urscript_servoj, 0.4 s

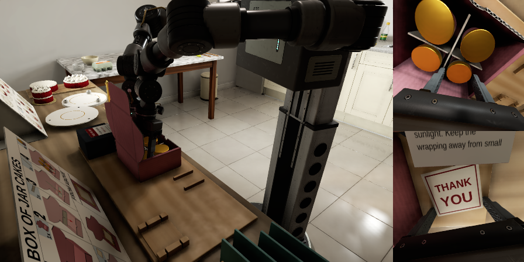R joints 87 23 -125 87 -54 -1 -53, 531 -228 24, 0 0 -100, 47 -88 0, 109. L joints 92 -10 -123 75 -65 -2 -150, 549 7 81, 19 12 -97, -54 84 0, 63. Torso joints 777. Base. Camera 626 727 528, -31 -83 -46, -94 34 1
servoj([1.5198, 0.4045, -2.1732, 1.5226, -0.9504, -0.0167, -0.9307]) # right
rq_move(3) # right
servoj([1.5976, -0.1788, -2.1414, 1.3090, -1.1307, -0.0283, -2.6214]) # left
rq_move(109) # left
set_torso([0.777])
set_base([0.000, 0.000, 0.0000])

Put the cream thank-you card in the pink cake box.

servoj([1.6304, 0.4768, -2.1082, 1.7395, -1.0625, -0.0285, -0.7070]) # right
rq_move(38) # right
servoj([1.7082, -0.0909, -2.0474, 1.4847, -1.1882, -0.0130, -2.5024]) # left
rq_move(194) # left
set_base([0.000, 0.000, 0.0001])
